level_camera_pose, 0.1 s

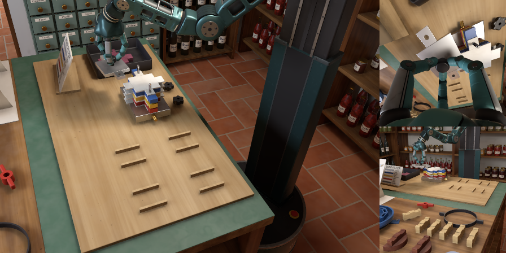R -228 670 1117, -1 100 0, 87 1 -49, 23, tips 0 -20 151, 17 10 151, -17 10 151. Base. Camera 856, 4 65 76, 100 -6 0
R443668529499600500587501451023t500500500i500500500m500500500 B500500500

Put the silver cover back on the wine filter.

R456664526500600500585500447008t500523487i472484481m530483479
